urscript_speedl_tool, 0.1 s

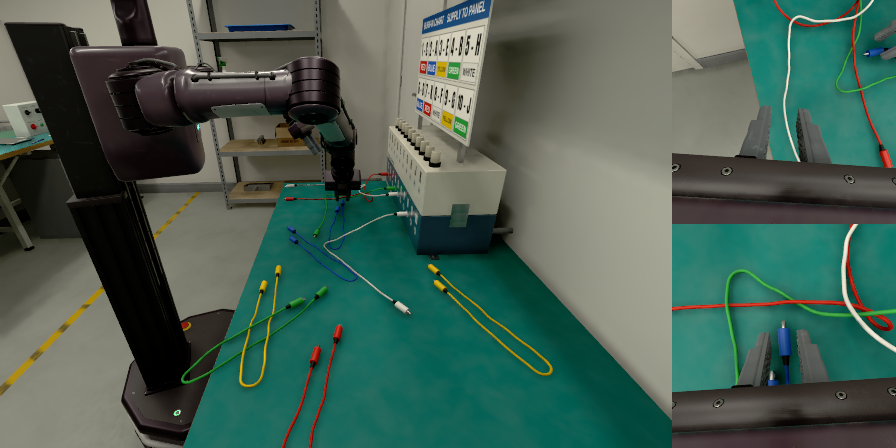R 13 418 1004, 0 82 57, 100 0 1, 24. L -81 312 1213, 55 82 -18, -32 0 -95, 24. Base. Camera 449, -1 46 89, 100 2 0

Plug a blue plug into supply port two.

speedl(in_tool([-0.027, -0.004, 0.037, 0.00, 0.00, 0.00]), a=5) # right
rq_move(199) # right
speedl(in_tool([0.000, 0.000, 0.000, 0.00, 0.00, 0.00]), a=5) # left
rq_move(199) # left
set_base([0.000, 0.000, 0.00])
